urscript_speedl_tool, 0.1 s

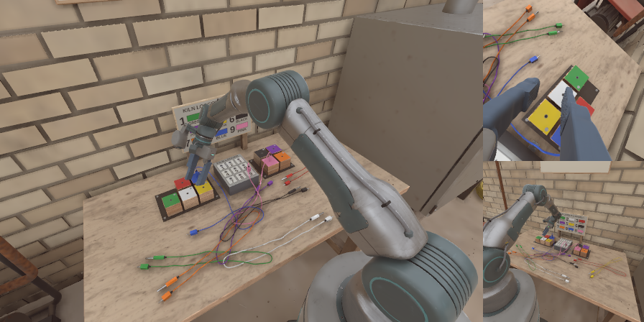R -217 608 637, -39 84 -38, -80 -11 59, 42. Base. Camera 760, -2 64 77, 100 3 0

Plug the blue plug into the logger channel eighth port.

speedl(in_tool([0.052, -0.106, 0.108, -0.31, 0.80, 0.12]), a=5)
rq_move(127)
set_base([0.000, 0.000, 0.00])
